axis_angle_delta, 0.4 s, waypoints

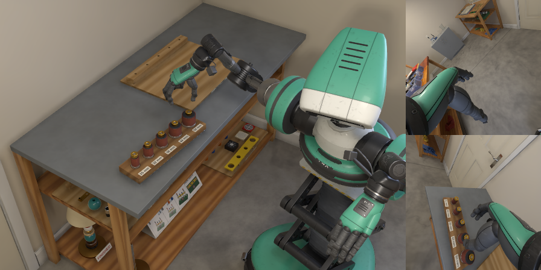R 318 -494 255, 0 0 -100, 82 -57 0, 60, tips 14 9 125, 24 84 125, 6 84 125, -10 41 66, -22 39 59. L 441 250 308, 0 0 -100, -100 0 0, 96, tips 15 12 123, 21 -106 124, 4 -106 125, -13 -107 122, -28 -104 102. Base. Camera 1228 555 1337, -52 -54 -67, -72 69 1

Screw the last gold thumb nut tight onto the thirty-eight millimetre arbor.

done
